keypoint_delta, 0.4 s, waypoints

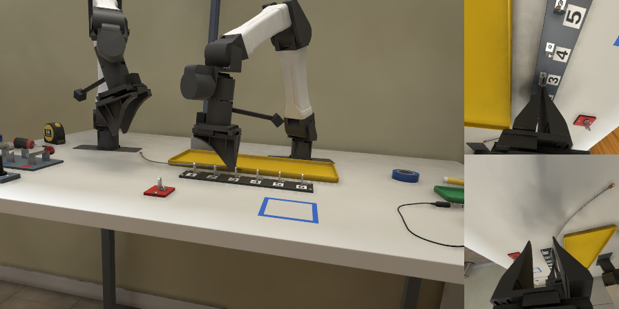R -271 118 796, 34 94 -7, 25 -1 97, 40. L 11 177 734, -5 100 0, -22 -1 -98, 3. Camera 210, 1 20 98, 100 -5 0

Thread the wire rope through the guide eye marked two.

R500500501501500499501500499 L498500500502500492506500508
